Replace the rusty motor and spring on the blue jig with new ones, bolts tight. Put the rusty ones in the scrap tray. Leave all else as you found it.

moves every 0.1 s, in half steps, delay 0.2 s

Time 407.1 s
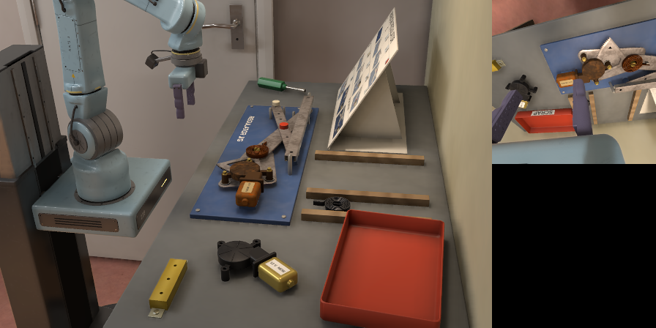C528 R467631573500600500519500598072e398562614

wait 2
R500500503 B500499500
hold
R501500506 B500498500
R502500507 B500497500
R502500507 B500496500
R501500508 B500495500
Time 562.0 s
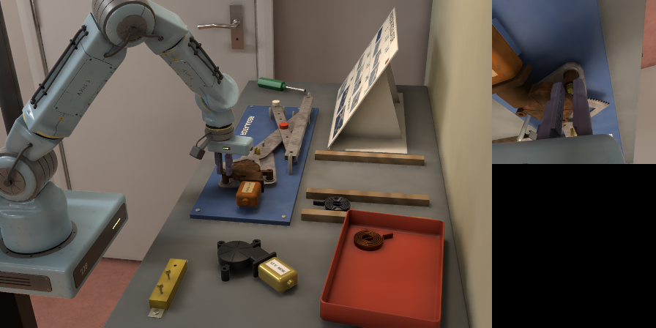C528 R482676573500600501406500534012e444567529

R499500507502606501500
R502500507500604500500
R503500505500604500500
R506500505500606500500
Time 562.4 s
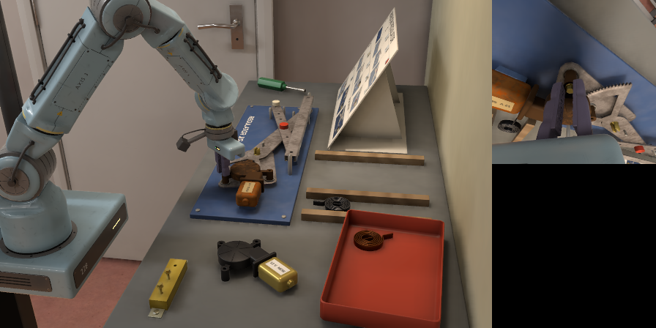C528 R481676574500600500450500587012e441564536

R506500502500606500500e492498527
R506500502500606500500
R506500499500600500500
R503500500500574500500
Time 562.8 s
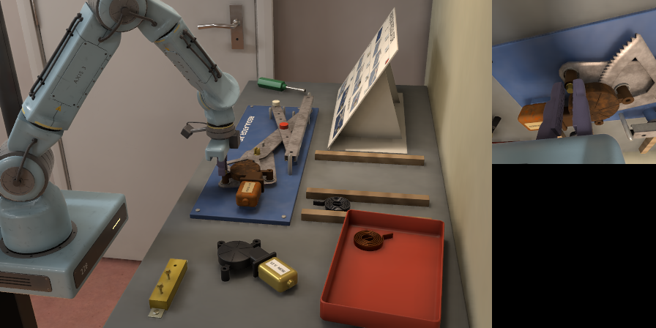C528 R482676575500600500527500596012e439563543

R500500500500540500488
R501500498500518500500
hold
hold
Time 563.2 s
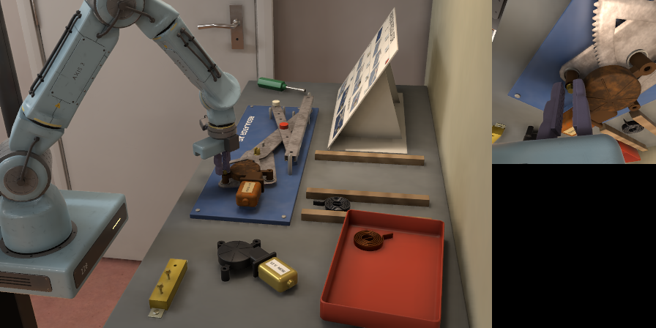C528 R483676575500600500575500566009e437563548

hold
hold
R500500500500494500500
R498500499500454500500
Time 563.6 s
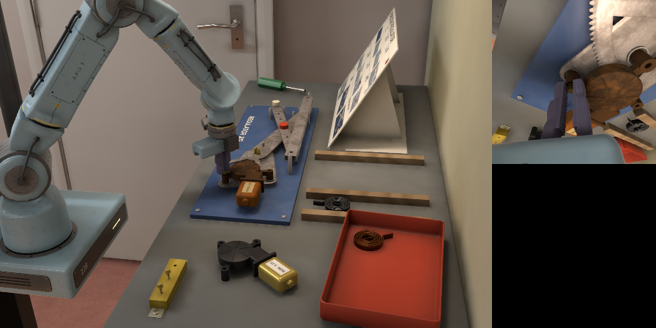C528 R483676575500600500576500565008e437563548

R494500498500408500500
R495500496500386500500
R495500496500382500500
R497500495500382500500
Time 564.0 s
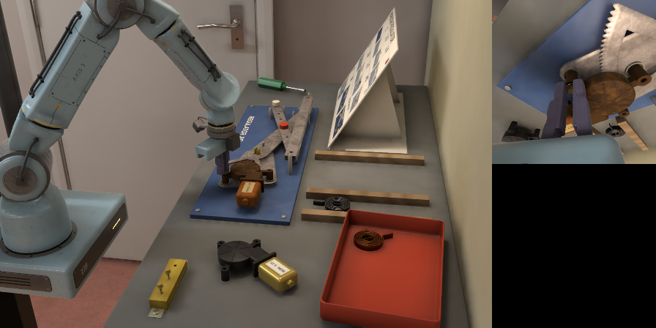C528 R482676575500600500539500592008e439563543

R498500493500382500500
R499500494500384500500e518510458
R499500494500388500500
R502500494500400500500
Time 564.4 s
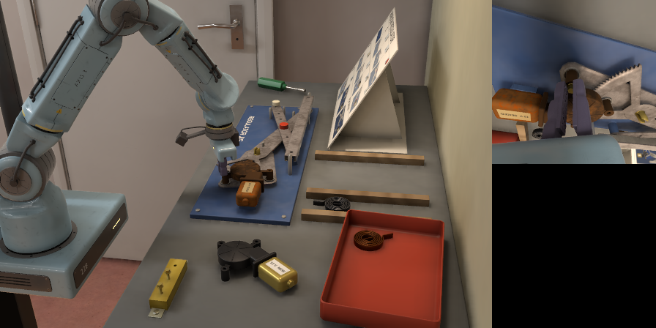C528 R482676574500600500462500593008e441564537

R501500496498416499500
R502500497498446499500
R501500498500480500510
R500500500500496500504
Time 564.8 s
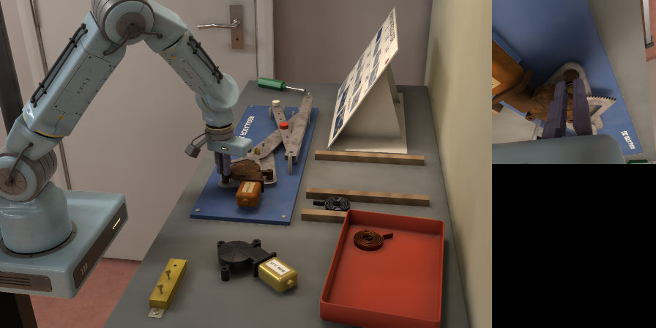C528 R482676573500600500407500537008e444567529

R500500500498504499500
R500500503498538499500
R498500506500578500500
R498500509500600500500
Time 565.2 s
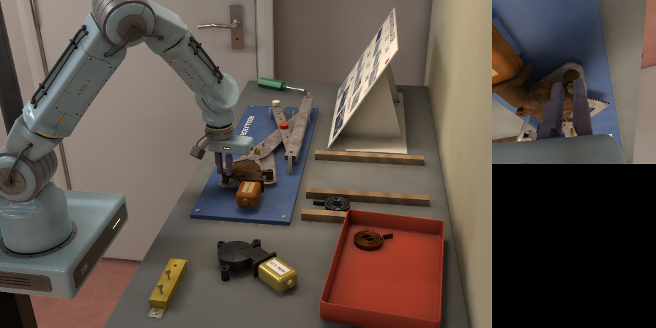C528 R482676573500600500406500533012e444566529

R499500507500606500500e489492530
R502500507500606500500
R503500505500606500500
R503500505500604500500
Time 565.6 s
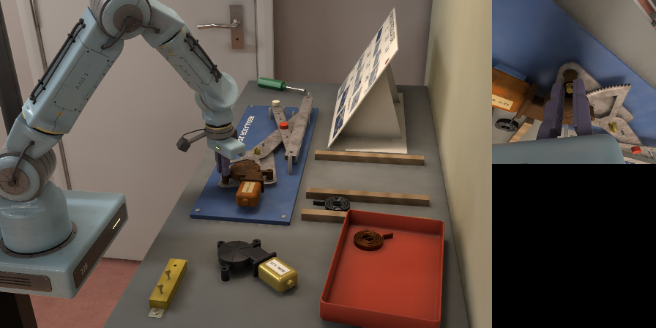C528 R481676574500600500448500585012e442565535

R505500504500604500500
R507500501500604500500
R506500499500604500500
R503500500500576500500
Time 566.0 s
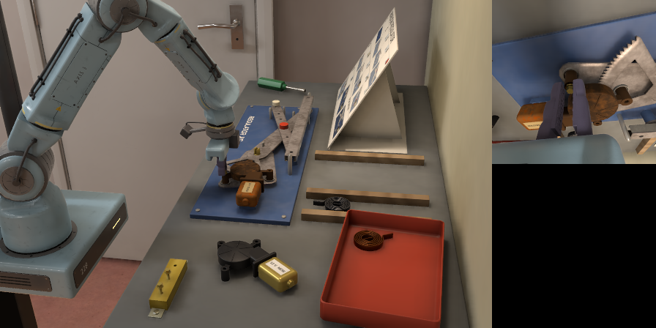C528 R482676575500600500525501597012e439563543

R501500498500544500488
R501500498500518500500
R501500498500506500500
hold
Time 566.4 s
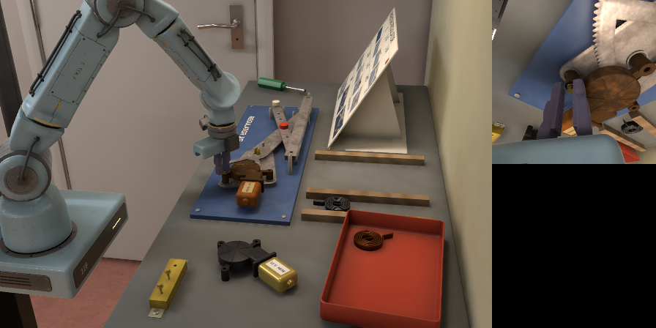C528 R483676575499600500574501567012e437563548

hold
hold
R498500499500496500500
R498500499500458500500
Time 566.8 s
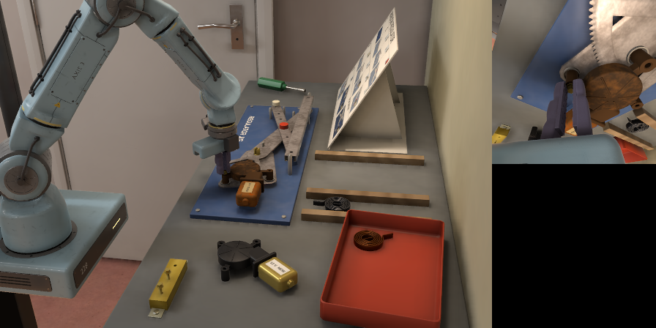C528 R483676575500600499576501565008e437563548

R494500498500412500500
R495500496500388500500
R495500496500382500500e516506457
R497500495500380500500
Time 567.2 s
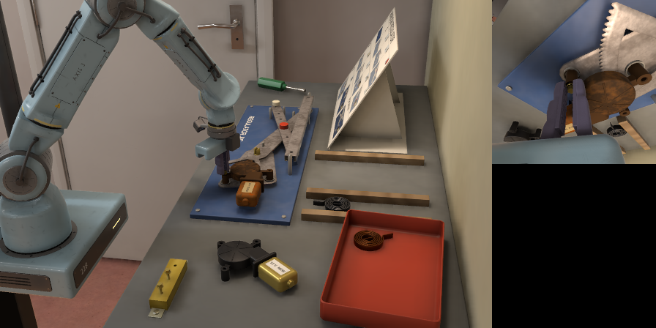C528 R483676575500600500551500586008e438563546

R498500493499382502500
R498500493499384502500
R501500493500388500500
R502500494500398500500
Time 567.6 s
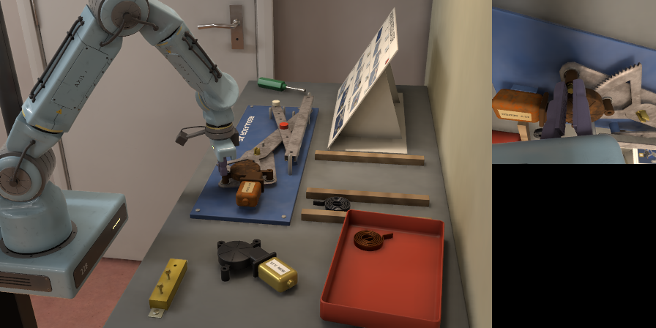C528 R482676574500600500464500593008e441564537

R502500494500414500500
R502500497500444500500
R501500498500476500500
hold
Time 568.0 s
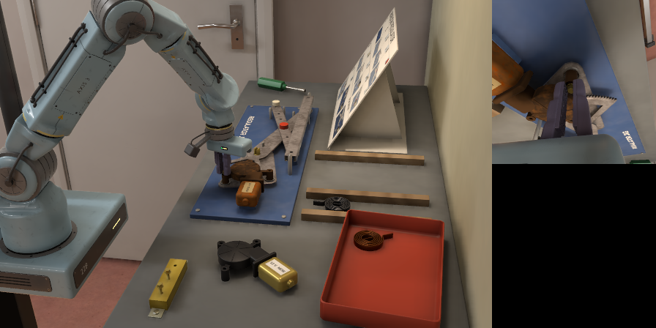C528 R482676573500600500409500542008e444566530

hold
R501500498500502500510
R501500498500502500503
R500500500500514500500
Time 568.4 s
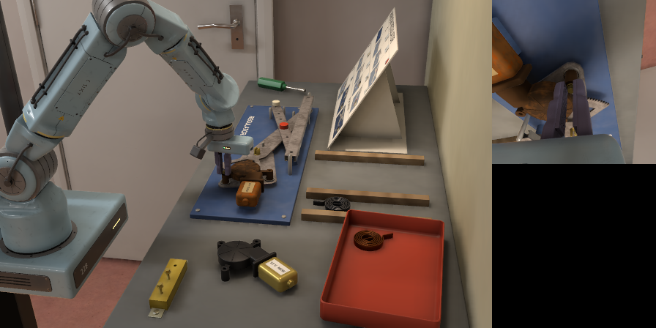C528 R482676573500600500405500532008e444567529

R499500504500554500500
R498500506500590500500e489492527
R498500509498602499500
R499500507500604500500
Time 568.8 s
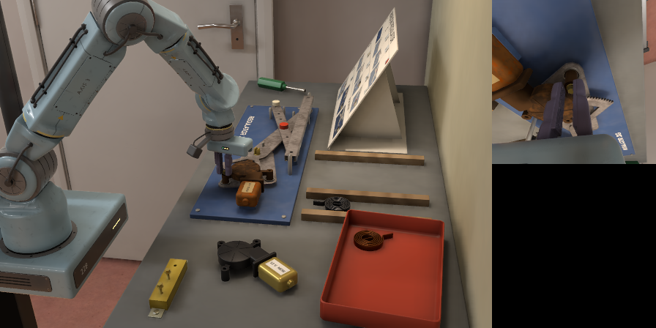C528 R481676574499600500418499557012e443565532

R502500507500606500500
R505500504500606500500
R506500505500606500500
R506500505500604500500
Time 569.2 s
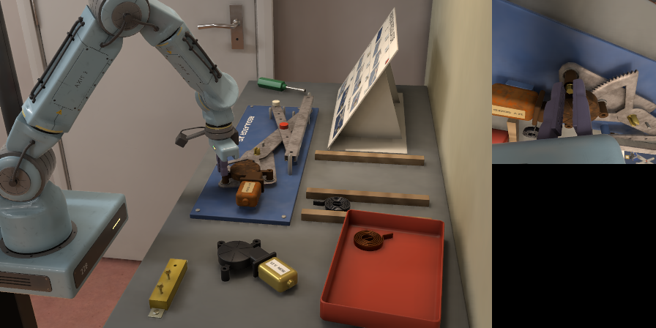C528 R481676575500600500474500596012e440564538

R506500502500606500500
R506500499500596500500e491498521
R502500497500562500500
R500500497500532500488
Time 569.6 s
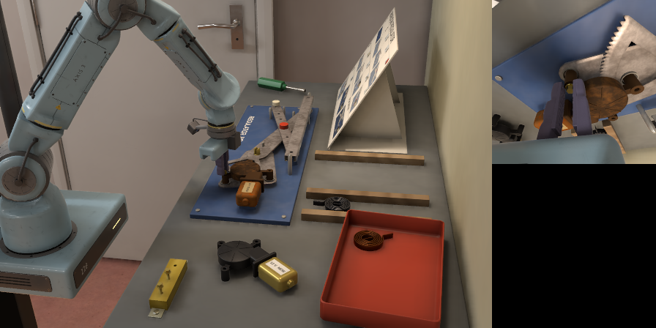C528 R483676576500600500559500581012e437563547

R498500499500512500500
hold
hold
hold
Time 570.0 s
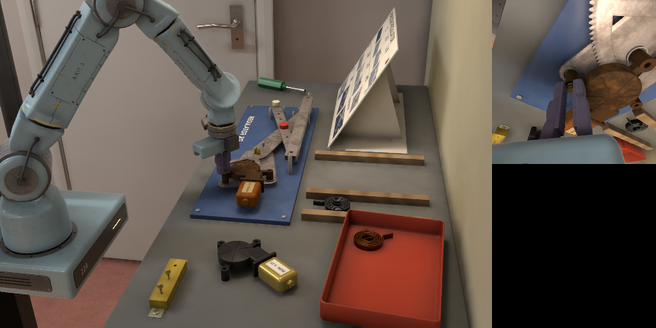C528 R483676575500600500576500565009e437563548

hold
R498500499500484500500
R496500499500440500500
R494500498500400500500
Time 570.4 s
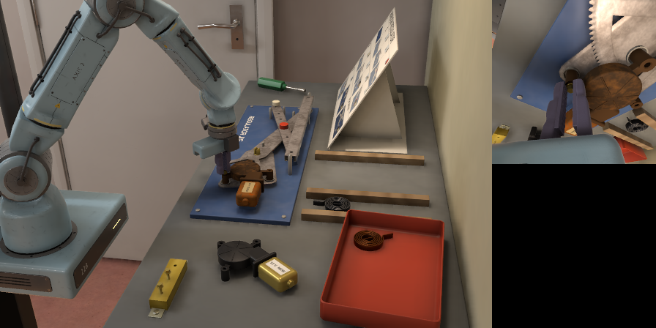C528 R483676575500600500576500565009e437563548

R492500497499384502500
R494500495499380502500
R495500493500380500500
R498500493500384500500
